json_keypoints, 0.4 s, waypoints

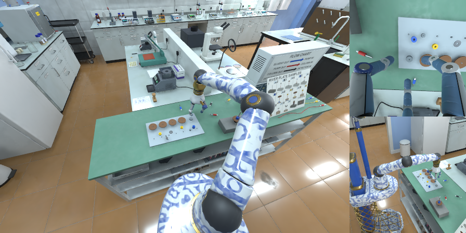R 607 -56 129, 1 -1 -100, 28 96 0, 67, tips 0 -42 147, 36 21 146, -36 21 147. Base. Camera 19 143 732, 67 -7 -74, -10 -99 0
{"arm": {"points": [605.5, -54.9, 249.4, 594.7, -97.8, 129.6, 619.0, -14.1, 129.2], "thumb": [0.0, -41.6, 146.7], "index": [36.2, 20.8, 146.5], "middle": [-36.0, 20.5, 146.7]}, "base": [0.0, 0.0, 0.000]}

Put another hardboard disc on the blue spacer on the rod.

{"arm": {"points": [622.5, 24.1, 209.5, 611.7, -19.2, 89.8, 634.8, 65.4, 89.2], "thumb": [0.0, -41.5, 146.2], "index": [35.7, 21.1, 147.0], "middle": [-35.9, 20.4, 146.7]}, "base": [0.0, 0.2, 0.000]}
